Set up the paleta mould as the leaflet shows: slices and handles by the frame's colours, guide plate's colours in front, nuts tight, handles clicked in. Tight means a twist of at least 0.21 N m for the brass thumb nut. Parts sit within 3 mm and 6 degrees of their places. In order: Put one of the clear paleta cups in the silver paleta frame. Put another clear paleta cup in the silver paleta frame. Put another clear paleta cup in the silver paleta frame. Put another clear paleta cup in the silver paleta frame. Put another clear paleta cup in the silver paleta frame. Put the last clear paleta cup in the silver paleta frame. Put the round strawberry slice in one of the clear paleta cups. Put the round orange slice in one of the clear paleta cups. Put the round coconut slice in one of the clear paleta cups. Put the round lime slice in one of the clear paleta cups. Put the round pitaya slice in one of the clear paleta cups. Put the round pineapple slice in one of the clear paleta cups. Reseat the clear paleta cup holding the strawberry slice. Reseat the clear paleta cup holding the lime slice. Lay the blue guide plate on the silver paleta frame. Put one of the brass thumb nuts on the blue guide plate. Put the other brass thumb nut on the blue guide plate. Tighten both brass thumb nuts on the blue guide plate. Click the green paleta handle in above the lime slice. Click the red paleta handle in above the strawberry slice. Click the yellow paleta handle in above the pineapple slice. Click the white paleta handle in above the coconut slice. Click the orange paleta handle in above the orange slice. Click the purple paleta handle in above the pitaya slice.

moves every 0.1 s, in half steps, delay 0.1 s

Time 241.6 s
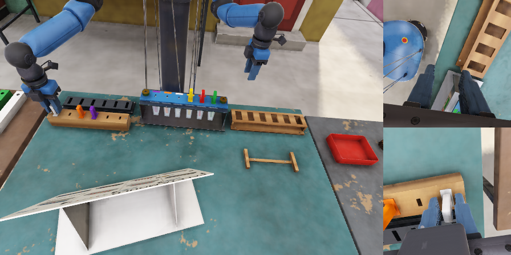C552 R384656387500600500400500504018e416582459 L570628421500600500512500401038e543594492

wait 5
R500500498
hold
hold
hold
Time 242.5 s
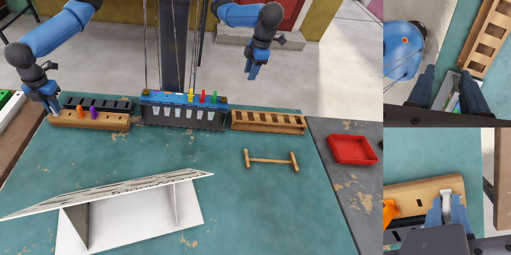C552 R384656387500600500400500504015e416582458 L570628421500600500512500401038e543594492

R500484500
R500464500
R500438502
R502416502
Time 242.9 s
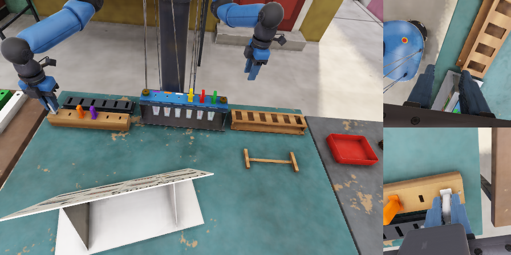C552 R384648387500600499400500504015e416583460 L570628421500600500512500401038e543594492

R506404501502500500500
R514404501
R533424504
R554446506
